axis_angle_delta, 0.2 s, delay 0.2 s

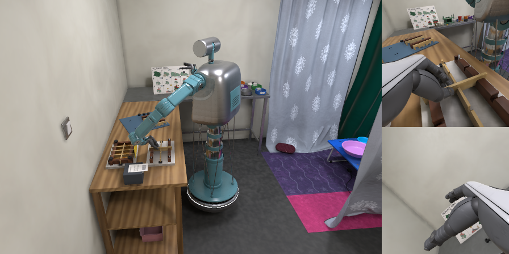R 499 -326 402, 97 23 7, 22 -97 11, 96, tips 15 -12 123, 21 106 124, 4 106 125. L 206 488 55, -44 -36 -82, -57 82 -6, 1, tips 15 -38 124, 21 -54 125, 5 -54 125. Base. Camera -785 1673 1020, 46 -76 -47, -86 -51 -1

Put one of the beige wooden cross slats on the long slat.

right position: 0.0 0.0 0.0
left position: 0.0 0.0 -0.9; gripper: 0.0; thumb: 0.0 -1.3 -0.5; index: 0.0 0.8 -0.3; middle: 0.0 0.7 -0.4
base: 0.0 0.0 0.0
